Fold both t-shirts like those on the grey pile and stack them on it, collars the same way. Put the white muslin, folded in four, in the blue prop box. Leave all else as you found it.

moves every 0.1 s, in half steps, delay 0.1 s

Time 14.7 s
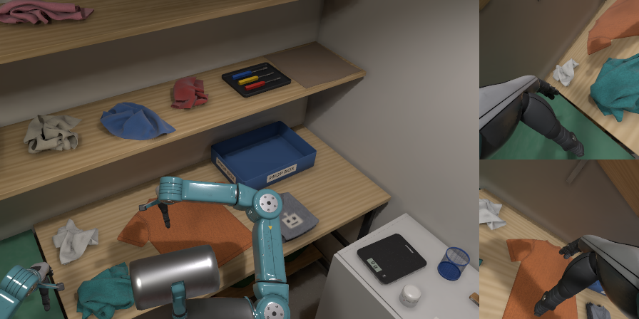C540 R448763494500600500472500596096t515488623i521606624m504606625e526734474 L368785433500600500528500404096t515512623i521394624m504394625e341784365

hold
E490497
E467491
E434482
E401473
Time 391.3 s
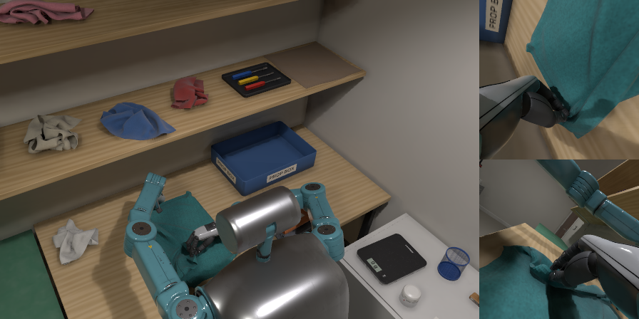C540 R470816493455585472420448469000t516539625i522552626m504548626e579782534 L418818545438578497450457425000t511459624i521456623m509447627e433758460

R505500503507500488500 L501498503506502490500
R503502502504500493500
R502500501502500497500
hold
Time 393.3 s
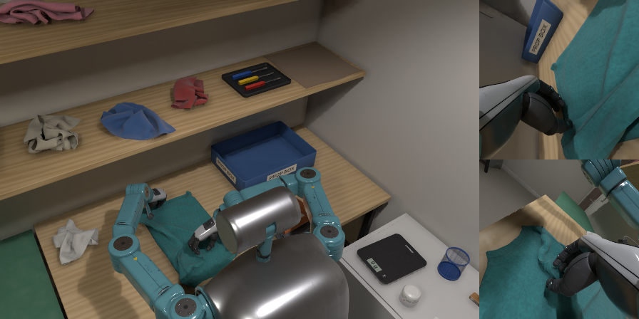C540 R479818498491599495408490462027t515526624i521568625m504568625e572767537 L426818550473594521435499424027t516474625i521432625m504432625e424766452

R514500509505500492500e499480502 L515502510506502490500
R515500510504500493500 L516500512504502493500
R515500510 L515500510502502497500
R515500510502500497500 L515500510502500497500
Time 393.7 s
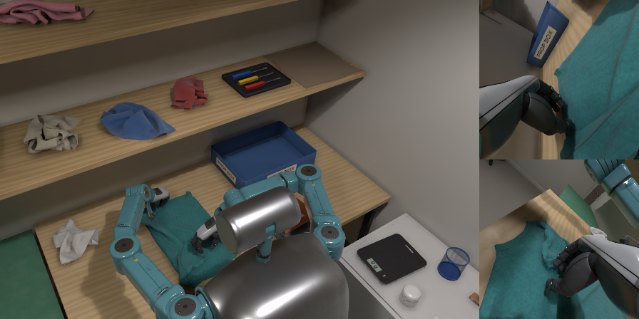C540 R482818500497600498408496462027t515526624i521567625m504568625e572764537 L430819552480595525434506425027t516474625i521432625m504432625e425768453

R514500509 L515500510
R514500509502500497500 L514500509501500498500
R512500507 L512500507501502498500
R510500506501500498500 L510500506502502497500
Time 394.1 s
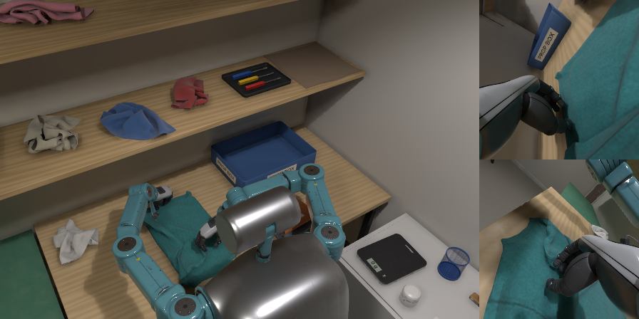C540 R485818502499600500407499462027t515526624i521567625m504568625e574763537 L433819554481595526434508425027t516474625i521432625m504432625e427769454

R510500506501500498500 L508500505
R507500504 L507500504
hold
L500500500
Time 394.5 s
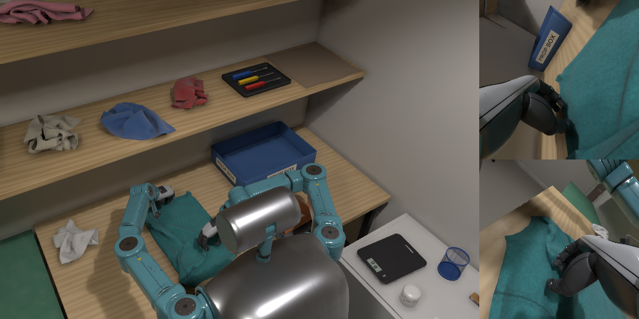C540 R487818503499600500407500462027t515526624i521567625m504568625e576763537 L435819555483595527434510426027t516474625i521432625m504432625e428769455

hold
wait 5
R501478503 L498482496499496497500
R500458507499502497500 L495464490496492495500e483470489
R498454511 L491458487494490494500
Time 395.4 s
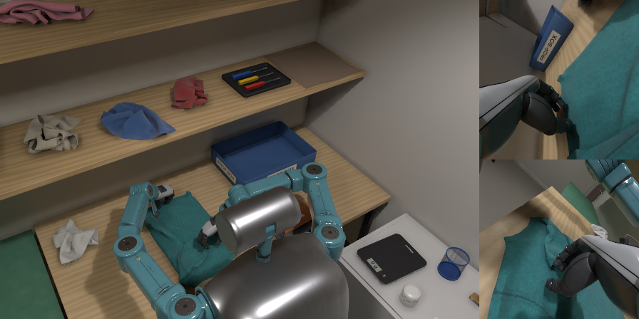C540 R487815504500600500407500462027t515526624i521567625m504568625e576762537 L434816555483595527436510424027t516474625i521432625m504432625e427769455

R497462517498504499500 L490468486495488492500
R495474530500508500500 L488478485495488492500
R493482541500510500500 L483484482494488494500
R489486555500510500500 L478486479494488494500
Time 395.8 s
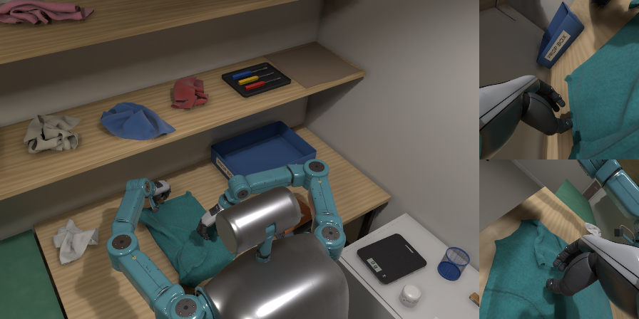C540 R486808509501600500406501467027t515526624i521567625m504568625e577758537 L432810551486597522443510419027t516474625i521432625m504432625e423763452

R487490570500512500500e503494499 L472488477495488492500
R483494579500512500500e496494500 L469492478494488491500
R483494584500512500500 L469494478493486493500
R481496583500512500500 L470496476494486494500
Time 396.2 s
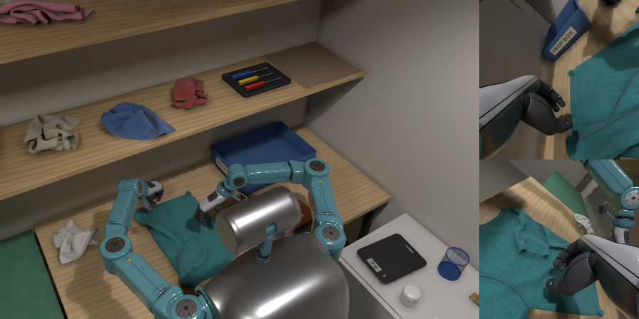C540 R483805524500600499403500474027t515526624i521567625m504568625e577757537 L426808546490598516451509413027t516474625i521432625m504432625e419761448

R480498580502514501500 L468496475494486494500
R476500575503514499500 L468498475496486495500
R475502569501512498500 L472500477498488496500
R473506566500512500500 L472502477498488496500
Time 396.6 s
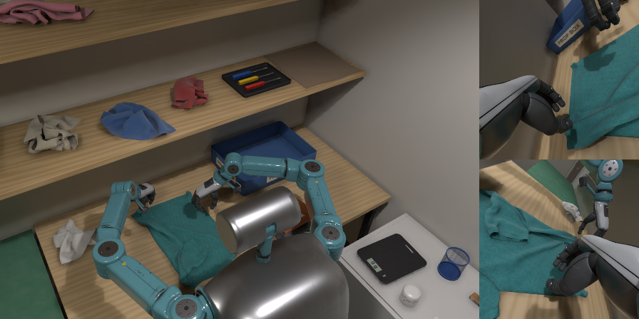C540 R478805540501600499401501484027t515526624i521567625m504568625e573759537 L420807541492599512461508408027t516474625i521432625m504432625e416760443

R472508563502512501500e464500496 L473502476498488496500
R470508559502512501500 L474500477498490496500e484490476
R466508557502512501500 L473502478499490497500
R467512552502510501500 L474502481498490499500
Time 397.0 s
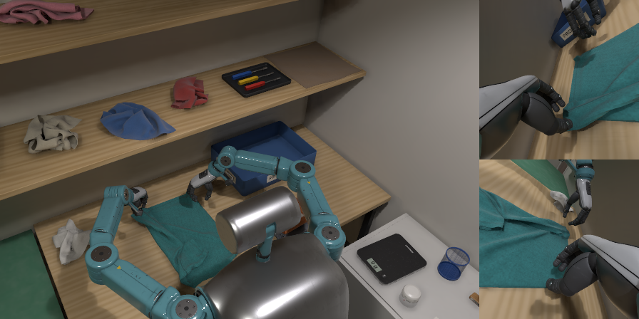C540 R472807554501600499400501492027t515526624i521567625m504568625e564759536 L414807536494599510469508405027t516474625i521432625m504432625e412759438

R468514546502510501500 L476504482498490499500
R471512543502510501500 L480504483499492497500
R475512536503508499500 L484504485499492497500
R484508521 L489502491
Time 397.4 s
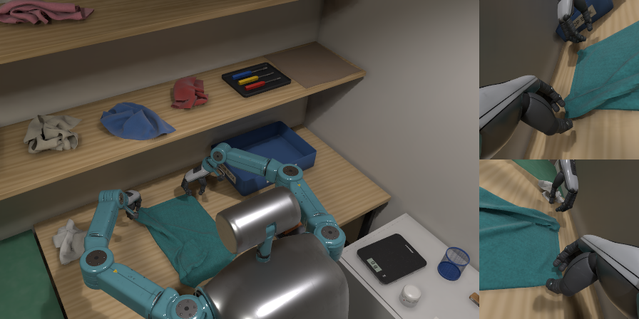C540 R465809563500600499400500500027t515526624i521567625m504568625e553762534 L409808532494599509475508403027t516474625i521432625m504432625e409759434

R496502507500502500500
L500500500
hold
hold
